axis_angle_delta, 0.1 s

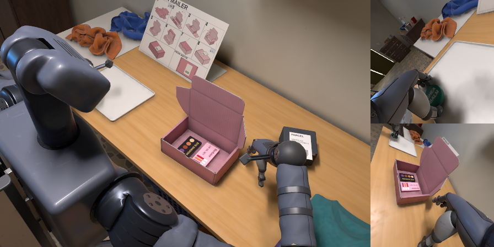R 498 -223 944, 2 2 -100, 62 79 3, 96, tips 15 -12 123, 21 105 124, 4 106 125, -13 106 122, -28 104 102. L 401 564 800, 0 0 -100, -28 -96 0, 69, tips 15 -11 124, 21 -101 126, 4 -89 125, -13 -93 122, -28 -105 102. Base. Camera -92 -463 1752, 51 46 -73, 70 -71 4

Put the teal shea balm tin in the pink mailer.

right position: 0.0 0.0 0.0; thumb: 0.0 0.0 0.0; index: 0.0 0.0 0.0; middle: 0.0 0.0 0.1; ring: 0.0 0.0 0.0; little: 0.0 -0.1 0.0
left position: 0.0 0.0 0.0; gripper: 6.5; thumb: 0.0 -0.3 0.0; index: 0.0 -0.3 -0.2; middle: 0.0 0.5 0.0; ring: 0.0 0.5 0.0; little: 0.0 0.0 0.0
base: 0.0 0.0 0.0
